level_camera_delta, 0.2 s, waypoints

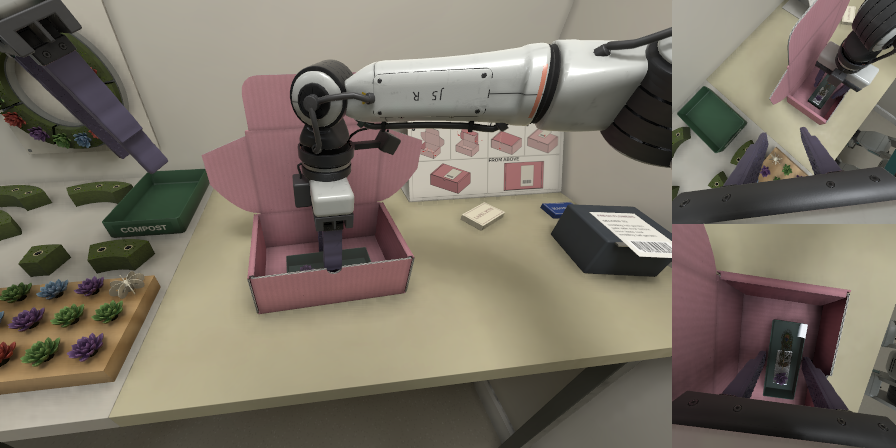R -12 331 332, 0 100 0, 16 0 -99, 67. L -232 129 310, 20 94 28, 82 0 -58, 60. Base. Head -10 37. Camera 363, 0 60 80, 100 0 0

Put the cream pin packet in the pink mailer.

R500463500 L500500500 B500500500 E501500
